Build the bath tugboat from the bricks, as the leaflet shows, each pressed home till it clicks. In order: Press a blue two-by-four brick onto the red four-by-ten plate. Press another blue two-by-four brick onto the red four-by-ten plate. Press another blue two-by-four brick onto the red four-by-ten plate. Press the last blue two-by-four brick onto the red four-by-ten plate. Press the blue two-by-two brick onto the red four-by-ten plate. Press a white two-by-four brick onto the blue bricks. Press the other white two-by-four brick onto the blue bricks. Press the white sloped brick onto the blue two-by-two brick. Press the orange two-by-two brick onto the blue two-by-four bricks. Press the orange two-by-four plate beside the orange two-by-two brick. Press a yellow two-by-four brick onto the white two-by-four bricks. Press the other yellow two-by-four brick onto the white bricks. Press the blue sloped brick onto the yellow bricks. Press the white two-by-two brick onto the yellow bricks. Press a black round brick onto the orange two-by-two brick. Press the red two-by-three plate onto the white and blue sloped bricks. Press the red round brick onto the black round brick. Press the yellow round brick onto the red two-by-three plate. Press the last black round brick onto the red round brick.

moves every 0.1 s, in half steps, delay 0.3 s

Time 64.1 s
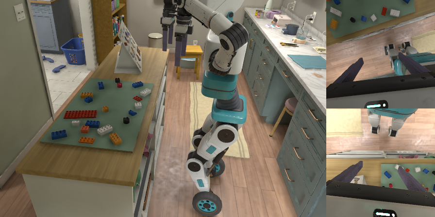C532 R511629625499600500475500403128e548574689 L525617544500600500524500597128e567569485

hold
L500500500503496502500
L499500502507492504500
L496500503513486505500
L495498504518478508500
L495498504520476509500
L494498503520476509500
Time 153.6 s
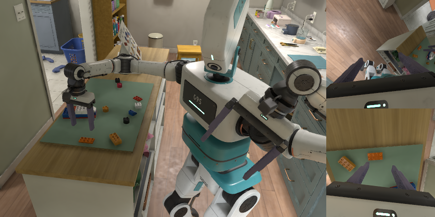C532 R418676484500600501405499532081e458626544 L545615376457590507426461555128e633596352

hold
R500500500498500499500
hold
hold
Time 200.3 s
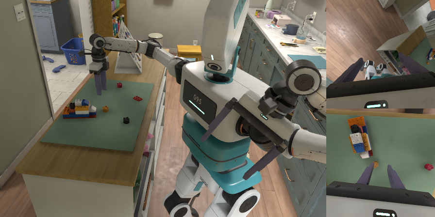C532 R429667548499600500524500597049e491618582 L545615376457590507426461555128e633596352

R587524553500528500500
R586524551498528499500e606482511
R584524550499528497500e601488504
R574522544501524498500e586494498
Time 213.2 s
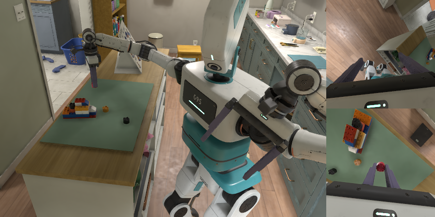C532 R413665561500600500463500593029e482621576 L545615376457590506426461555128e633596352

R451490415499518502500
R457498425501516503500
R465506439502514501500
R477516459500510500500
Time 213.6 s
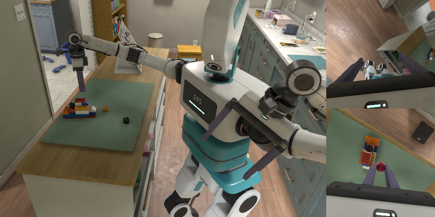C532 R402661541501600500477500597029e468621562 L545615376457590507426461555128e633596352

R487520479
R495514493499502502500
hold
hold
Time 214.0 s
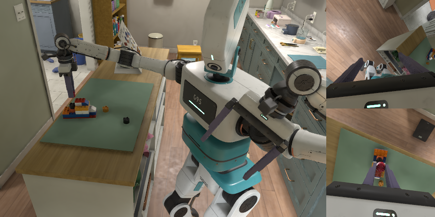C532 R394662528501600501488500599029e461620550 L545615376457590507426461555128e633596352

R502516501
R502532501500498500500
R502532501
R502522501
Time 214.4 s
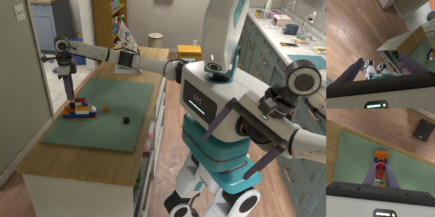C532 R393664527500600500489500599029e461621550 L545615376457590507426461555128e633596352

R503514499
R502512501
R500514500
R500516500
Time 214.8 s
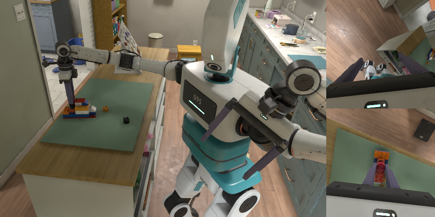C532 R394670527500600500488500599029e461624551 L545615376457590507426461555128e633596351

R500520500
R499524502
hold
R500520500
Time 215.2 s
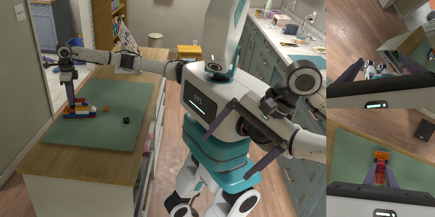C532 R394671527499600500488500599029e462624552 L545615376457590507426461555128e633596351

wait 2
R500510500
R500502500499500497511
R500500500
hold
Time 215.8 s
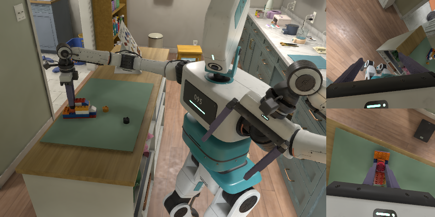C532 R394672527499600500488500599029e462625552 L545615376457590507426461555128e633596351

hold
hold
hold
R500496500500500500508
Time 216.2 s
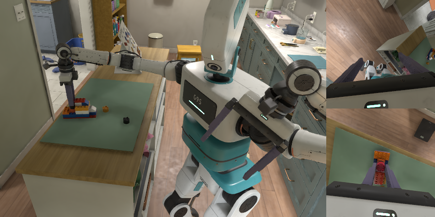C532 R394672527500600500488500599031e462625552 L545615376457590507426461555128e633596352

R500478500
R502456501
R511430504500494500500
R527416508500488500500e507460516 Le502500501
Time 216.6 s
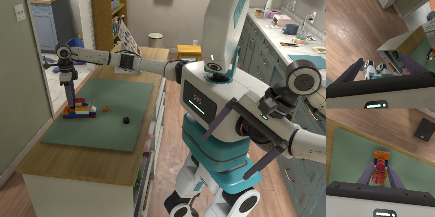C532 R394671527500600500488500599048e462624552 L545615376457590507426461555128e633596352

R557446521502478501500e533470555
R586490530500468500500e558498588
R596528533499464497500e571510590
R593550531499462497500e574510585
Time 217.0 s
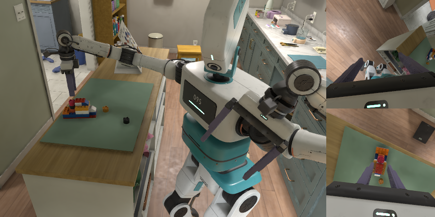C532 R397658528500600500483500599048e462618553 L545615376457590507426461555128e633596352

R587564528499462497500e578508574
R581568527499464497500e576502561
R564568520499468497500
R545564514498472499500
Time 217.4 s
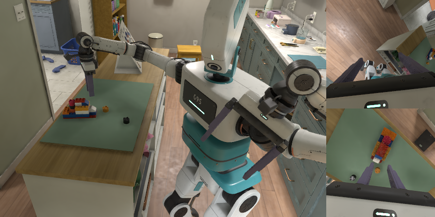C532 R416661534499600500458499591048e477619572 L545615376457590507426461555128e633596352

R526552508498480499500
R511536504498488499500
R503520502
hold
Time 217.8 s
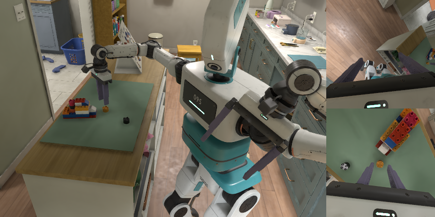C532 R431677539500600500435500576048e491619582 L545615376457590507426461555128e633596352

hold
hold
R498518499500500500497
R498536499
R500534500
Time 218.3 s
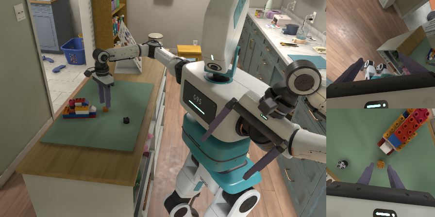C532 R432681540500600500433500574048e493618583 L545615376457590507426461555128e633596352

R500524500
hold
hold
hold
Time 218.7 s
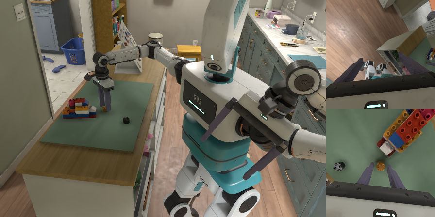C532 R432686540500600500433500574048e493619583 L545615376457590507426461555128e633596352

R500500500500500500474
hold
hold
hold
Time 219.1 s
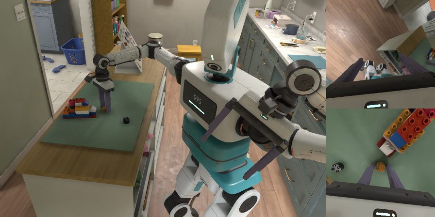C532 R432688540500600500433500574045e493619583 L545615376457590507426461555128e633596352

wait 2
R500482500
R498460499500502500500
R492436498500506500500
R487424495501512498500
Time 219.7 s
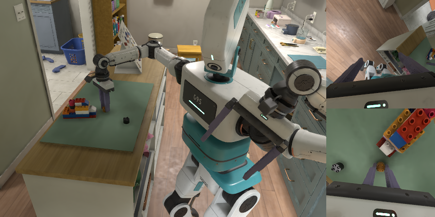C532 R432688540500600500433500574029e493619583 L545615376457590507426461555128e633596352

R476424489501524498500
R465432485503532499500
R454442479502534501500
R445450476500534500500
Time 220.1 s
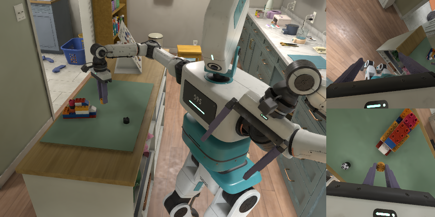C532 R429673539500600500439501579029e490619582 L545615376457590507426461555128e633596352

R439460475500534500500
R438470472502534501500
R441492474502532501500
R448512478502530501500
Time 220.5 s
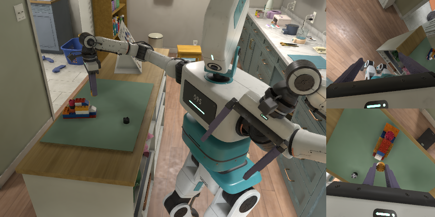C532 R419660534501600499461501592029e479619574 L545615376457590507426461555128e633596352

R466524488501522503500
R487526495501512503500
R498516499
hold
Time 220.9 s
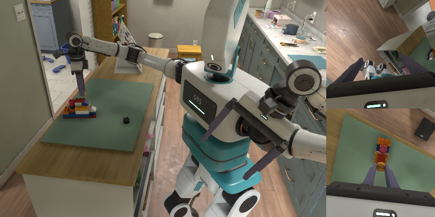C532 R408659529501600500482500598029e468619562 L545615376457590507426461555128e633596352

hold
R500506500
R499512502500502500500
R499512502
R500508500
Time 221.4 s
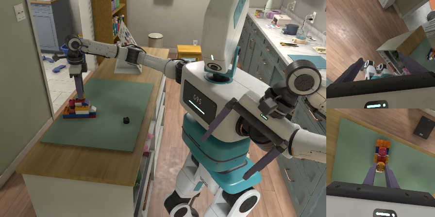C532 R406662528500600500488500599029e468620562 L545615376457590507426461555128e633596352

R500510500
R501516498
R500520500
R500520500
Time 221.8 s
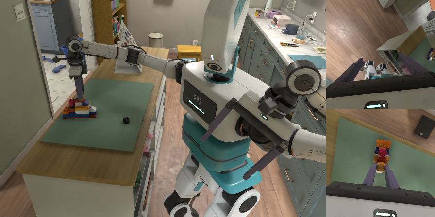C532 R406664528500600500489500599029e468621562 L545615376457590507426461555128e633596352

R501518498
hold
hold
R501508498
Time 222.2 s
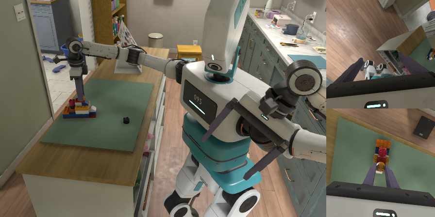C532 R406665529499600500489499599029e469621563 L545615376457590507426461555128e633596352

R501502498499500497511
R501500498
hold
hold
R500496500500500500509
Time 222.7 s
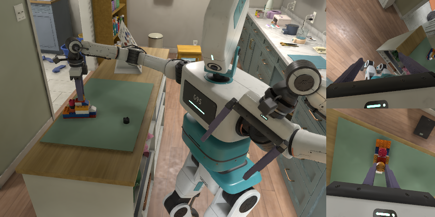C532 R406665529500600500489500599030e469621563 L545615376457590507426461555128e633596352

R500478500
R503456499
R521446496500498500500
R544450491500496500500e515482518
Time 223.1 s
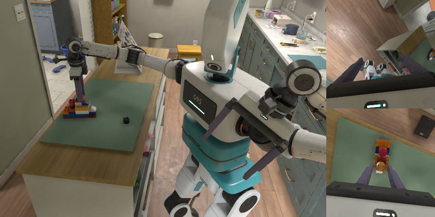C532 R406665528500600500489500599049e468621562 L545615376457590507426461555128e633596352

R571484485500492500500e531490538
R591522480498488499500
R600542478499486497500
R601544476499486497500
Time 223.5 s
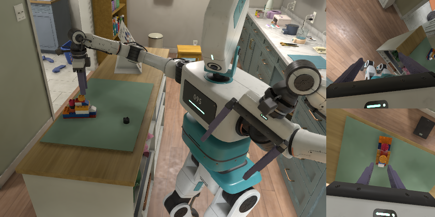C532 R412654527499600500486500599049e469618563 L545615376457590507426461555128e633596352

R601546476499486497500
R601546476499486497500
R601544476499486497500
R597544479499486497500
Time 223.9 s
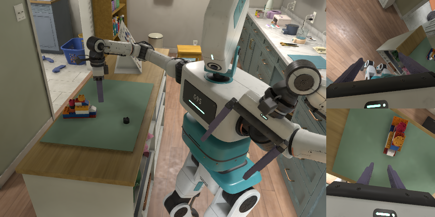C532 R434663522499600500476499597049e480619574 L545615376457590507426461555128e633596352

R584546481499488497500
R566544484499490497500
R537540491
R511534497
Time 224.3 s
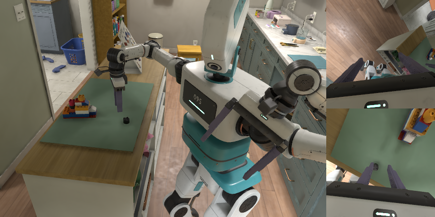C532 R455672517499600501466499594049e489618581 L545615376457590507426461555128e633596352

R501520498498500499500
hold
hold
hold
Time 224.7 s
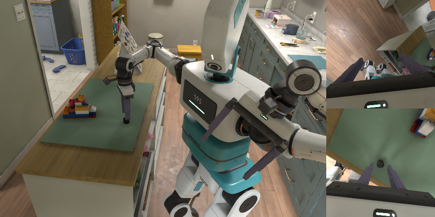C532 R462681515500600501463500593049e493618583 L545615376457590507426461555128e633596352

R499518502500500500496
R499536502
R500536500
R498524499
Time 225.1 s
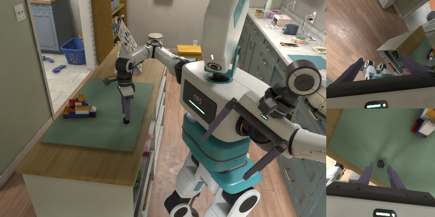C532 R462681515500600500463500593049e493618584 L545615376457590507426461555128e633596352

R498510499
R500502500
hold
R500500500500500500474
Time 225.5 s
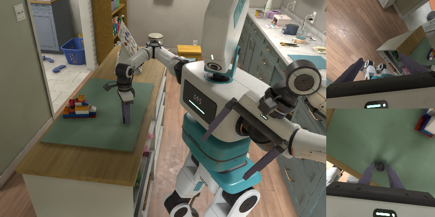C532 R462688515500600500463500593045e493618584 L545615376457590507426461555128e633596352

hold
hold
hold
hold
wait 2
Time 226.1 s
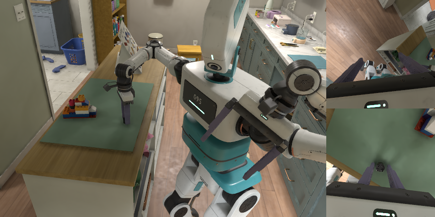C532 R462688515500600500463500593039e493618584 L545615376457590507426461555128e633596352

hold
R500482500
R497460501
R480438503500502500500
R460426505500506500500
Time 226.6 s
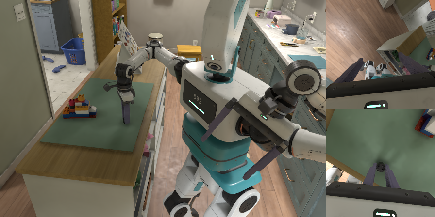C532 R462687515500600500463500593029e493618584 L545615376457590507426461555128e633596352

R440430510500508500500
R426438513500508500500
R416448515500508500500
R412454515502508501500
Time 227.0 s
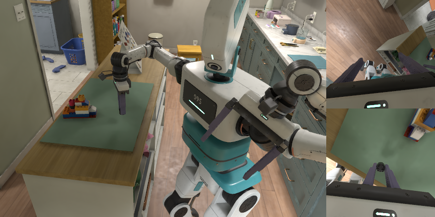C532 R456673516500600500466500594029e491618583 L545615376457590507426461555128e633596352

R409458515502510501500
R409460515502510501500
R406464516501508503500e454492456 Le502500501
R406466516503508504500e455484449
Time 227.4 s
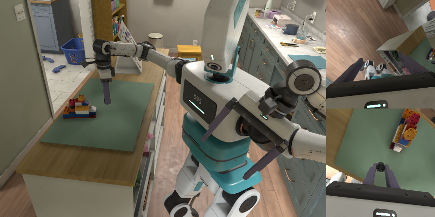C532 R440663519501600499471501596029e482619576 L545615376457590507426461555128e633596352

R403470517503510504500e458480449
R402480516501510503500e460474445
R402500516501510503500e466470446
R408520517503508504500
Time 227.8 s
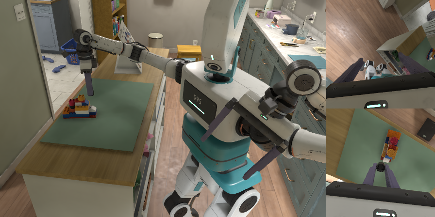C532 R417653523502600499479501598029e471618566 L545615376457590507426461555128e633596352

R430538514503508504500
R458552509503506504500
R478548506503504504500
R492534502
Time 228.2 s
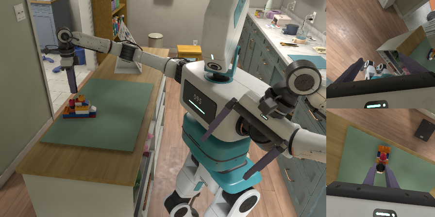C532 R397655526502600499485501599029e463613553 L545615376457590507426461555128e633596352

R497518501
R500506500499502502500
hold
R500500500500500500500
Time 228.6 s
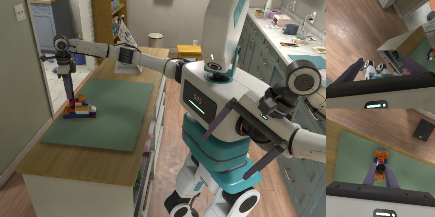C532 R393663527501600500488500599029e461615551 L545615376457590507426461555128e633596352

hold
hold
R502506501
R502514501500502500500
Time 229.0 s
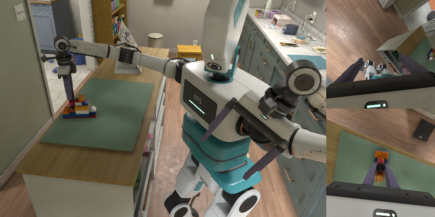C532 R393664527500600500488500599029e461616551 L545615376457590507426461555128e633596352

R502514501
R503510499
R501510498
R501516498
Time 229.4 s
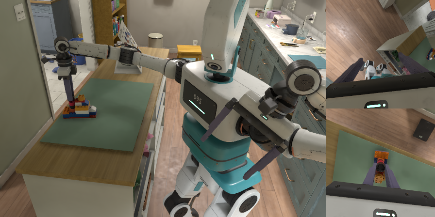C532 R393666527500600500489500599029e462616552 L545615376457590507426461555128e633596352

R500520500
R500522500
R500522500
hold
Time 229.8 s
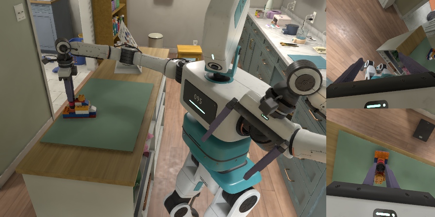C532 R393666527499600500489500599029e462617552 L545615376457590507426461555128e633596352

hold
R500510500
R500502500499500497512
R500500500
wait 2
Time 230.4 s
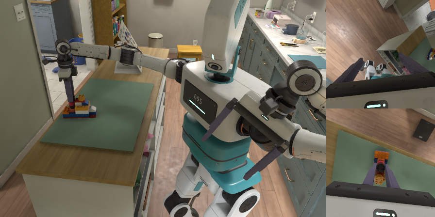C532 R393667527499600500489500599029e462617553 L545615376457590507426461555128e633596352

hold
hold
R500498500
R500482500
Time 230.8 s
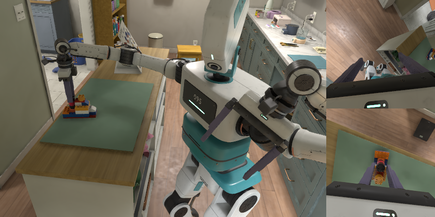C532 R393667527500600500489500599041e462617552 L545615376457590507426461555128e633596352

R501464498500500500529
R508448498
R517440498
R535440499
R552448497
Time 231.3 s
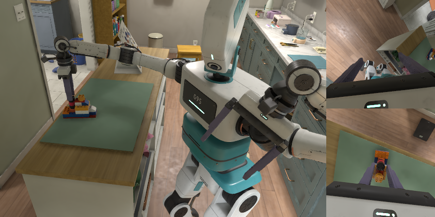C532 R393663527500600500489500599041e461616551 L545615376457590507426461555128e633596352

R562464496e530482544
R559478497e531482543
R546488496e519492527
R527496497
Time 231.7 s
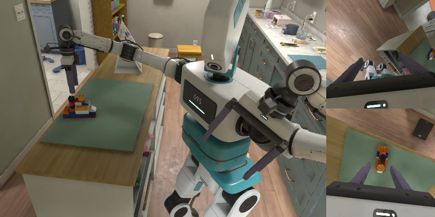C532 R401650526500600500489500599070e464612555 L545615376457590507426461555128e633596352

R513500498
hold
hold
R500500500
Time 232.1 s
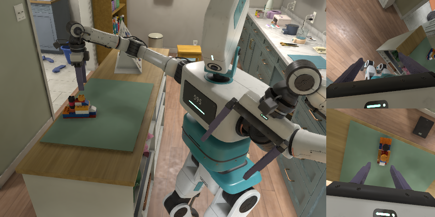C532 R411647526500600500489500599070e469610562 L545615376457590507426461555128e633596352

hold
hold
hold
hold
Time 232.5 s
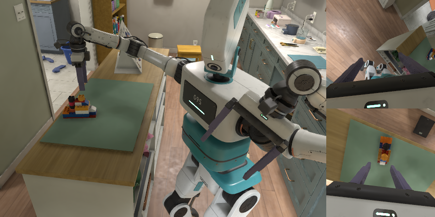C532 R411647526500600500489500599070e469610562 L545615376457590507426461555128e633596352

hold
hold
hold
hold
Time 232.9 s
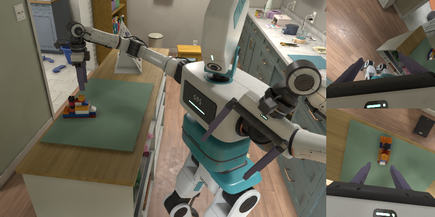C532 R411647526500600500489500599070e469610562 L545615376457590507426461555128e633596352

done
